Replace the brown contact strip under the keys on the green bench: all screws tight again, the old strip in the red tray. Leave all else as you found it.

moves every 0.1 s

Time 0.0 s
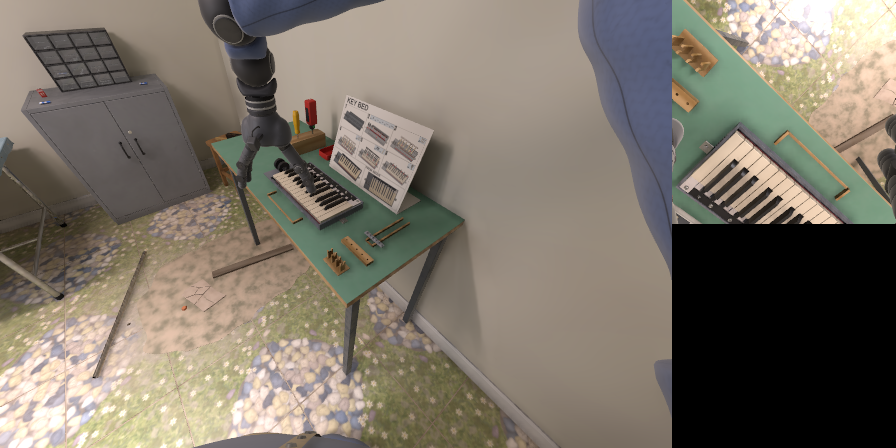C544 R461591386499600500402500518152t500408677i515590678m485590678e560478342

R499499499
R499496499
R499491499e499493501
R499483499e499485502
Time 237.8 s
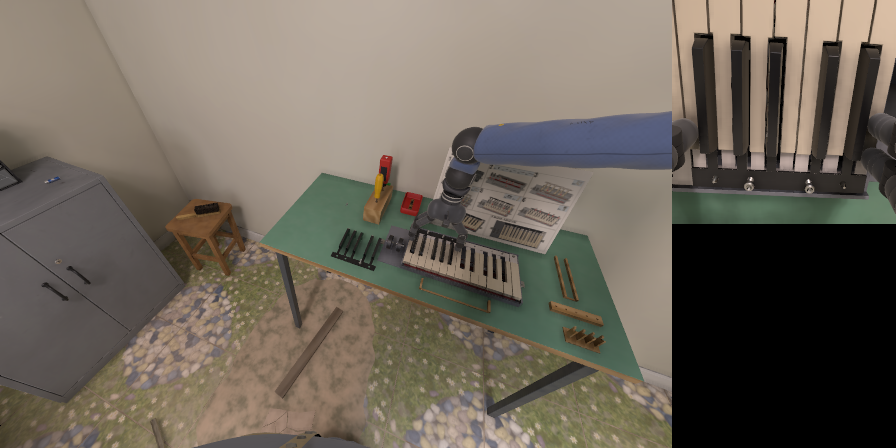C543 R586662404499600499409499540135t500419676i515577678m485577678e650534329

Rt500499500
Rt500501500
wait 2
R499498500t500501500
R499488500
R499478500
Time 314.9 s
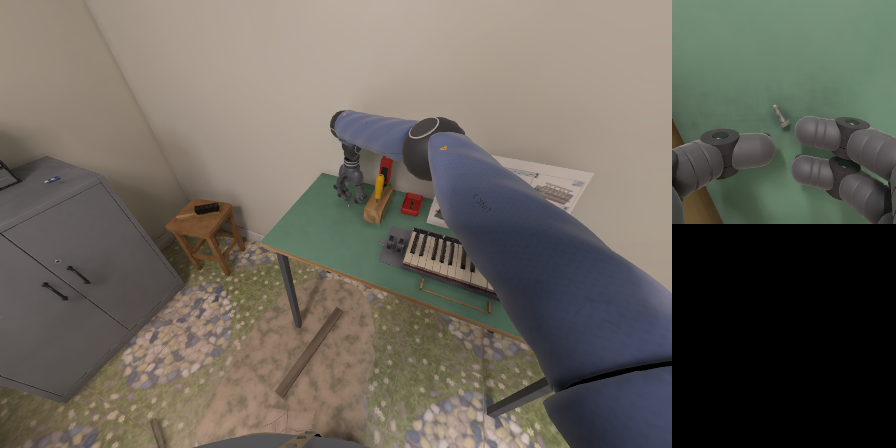C543 R513669470500600505425497566012t500482658i515517660m485516660e546558365

R499503500501499499500t500503500i500497500m500498500
R499506500i500498500m500499500
R499508500500499500500t500506498i500496498m500497499
R499508500500498500500t500501500i500499500m500499500
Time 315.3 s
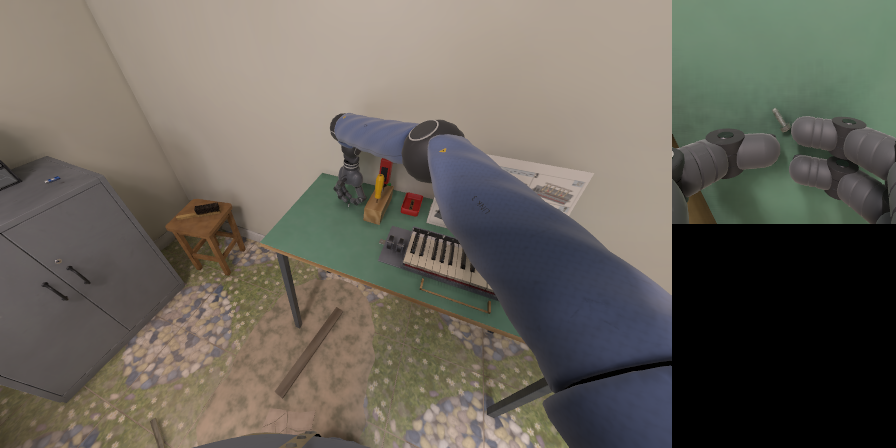C543 R513672470501600505424497565005t500487657i515514659m485515659e546559365

R499507500t500503498i500497498m500497498
R499505500t500499500i500500501m500500501
R499504500t500498501m500500501
R499504500
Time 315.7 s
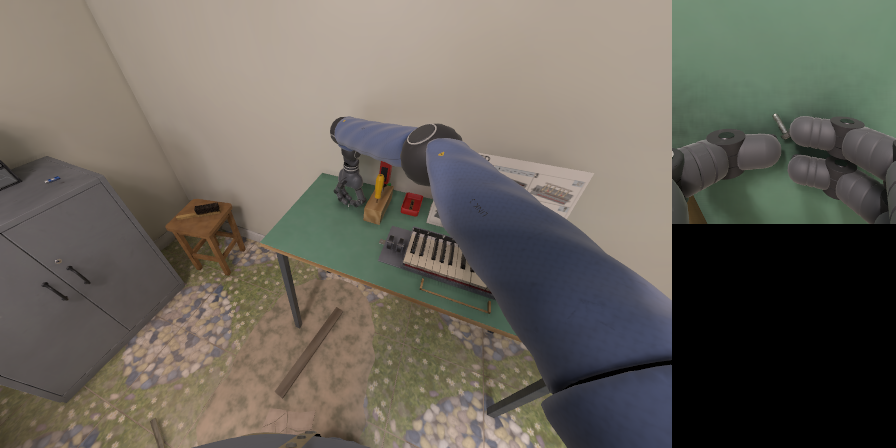C543 R513675470501600505423497564006t500486658i515513660m485514660e545561365

R499503500
R499503500
hold
hold
hold
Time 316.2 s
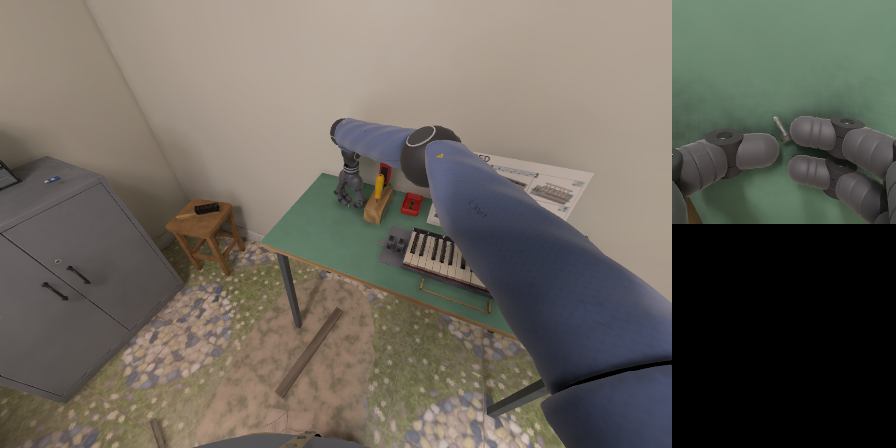C543 R513676470501600505423497564006t500485658i515514660m485514660e545562365

R498500501
hold
hold
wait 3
R499500501
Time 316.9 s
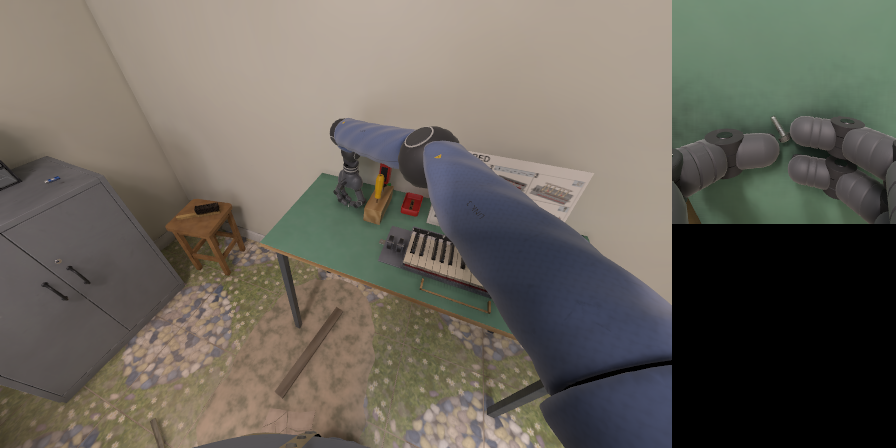C543 R513676470501600505423497564006t500485658i515514660m485514660e544562365

hold
hold
hold
Rt500505500i500495500m500495500
hold
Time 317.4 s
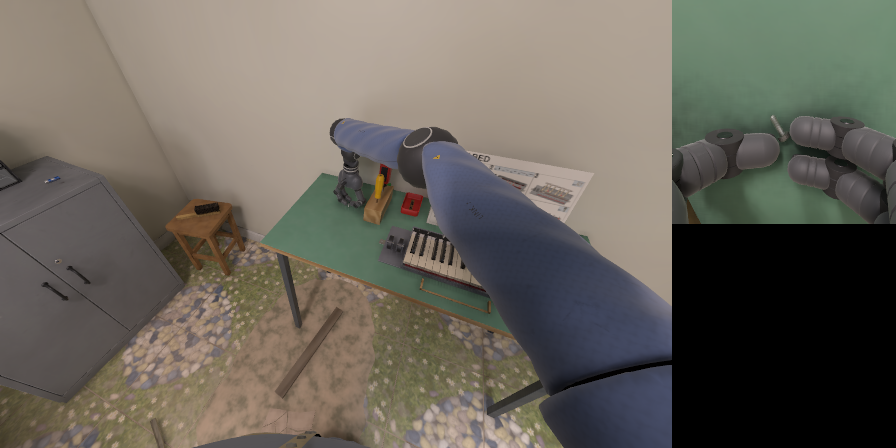C543 R513676470501600505423497564005t500486658i515513660m485513660e544562365

Ri500495500m500495500
Rt500499500i500499500m500500499
Rt500500499i500499499m500500499
hold
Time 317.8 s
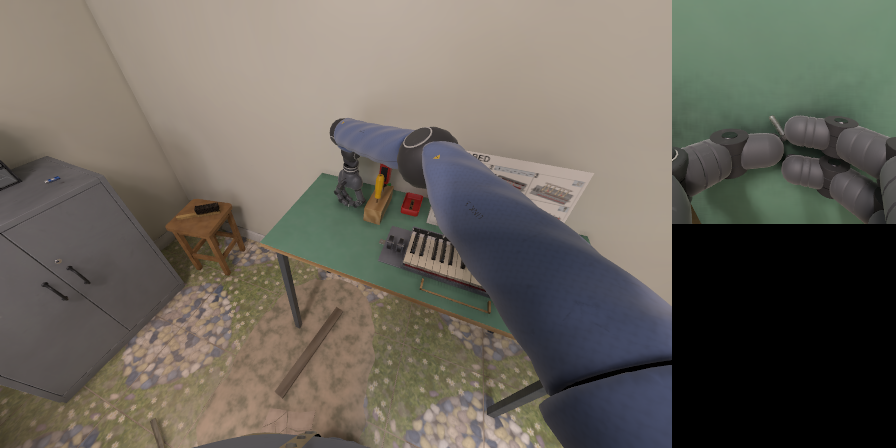C543 R513676470501600505423497564000t500488659i515510660m485510659e544562365

Rt500502499i500499499m500499500
hold
R499500500
hold
